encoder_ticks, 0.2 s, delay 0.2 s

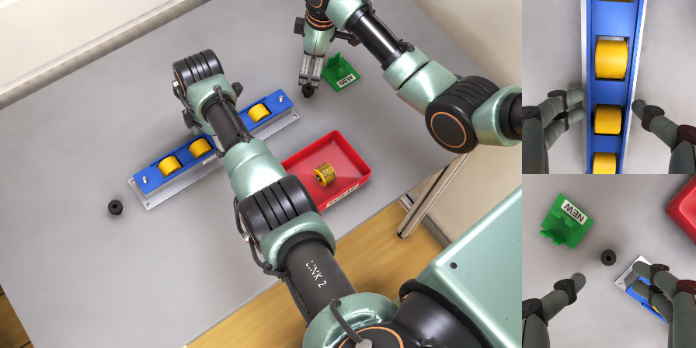R joints 35 -6 65 -5 -100 -127, 597 -187 106, 0 0 -100, -63 78 0, 52, tips 0 -35 146, 12 34 147, -12 34 147. L joints 45 -16 36 -9 -81 10, 612 63 55, 0 -4 -100, -100 5 0, 51, tips 0 34 145, 12 -34 146, -12 -34 146. Torso joints 861. Base. Camera 113 372 1127, 32 -29 -90, -63 -78 3
2447,1980,2786,1994,910,608,52,0,-35,146,12,34,147,-12,34,147,2562,1865,2452,1943,1123,2161,51,0,34,145,12,-34,146,-12,-34,146,861,0,0,2048

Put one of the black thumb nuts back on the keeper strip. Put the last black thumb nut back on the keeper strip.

2444,1980,2781,1991,922,545,51,0,-34,145,12,35,147,-12,34,147,2540,1881,2561,1957,1028,2290,57,0,38,146,12,-37,146,-12,-37,147,861,0,0,2048
